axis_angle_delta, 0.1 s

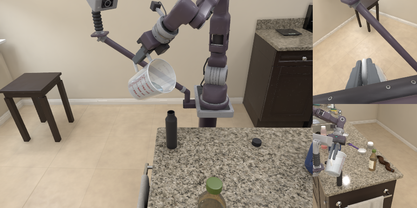R 234 -295 1240, -43 -60 -67, -81 59 -1, 12. Camera 974 -159 1503, -85 -10 -52, -8 100 -6

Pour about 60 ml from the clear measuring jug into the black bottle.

position: -0.1 -0.3 -2.8; rotation: -0.74 0.66 0.15 4.0; gripper: 0.0
